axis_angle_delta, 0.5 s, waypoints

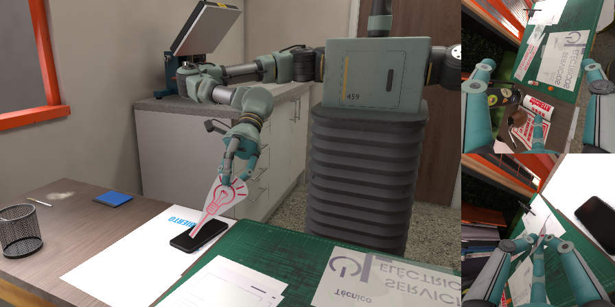R 571 -222 164, 82 5 -58, -57 -3 -82, 0, tips 0 -9 148, 5 5 148, -5 4 148. L 497 302 276, 56 -48 -68, -74 -65 -15, 142, tips 0 82 147, 71 -41 147, -71 -41 147. Camera 1179 103 460, -84 -44 -32, -46 89 -2

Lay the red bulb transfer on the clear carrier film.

right position: 2.6 20.8 -0.2; rotation: 0.00 0.01 1.00 9.6; gripper: 0.8; thumb: 0.0 1.6 -0.9; index: -1.8 -1.2 -1.4; middle: 1.7 -1.1 -1.3
left position: 0.0 0.1 0.0; rotation: -0.20 -0.97 -0.16 0.1
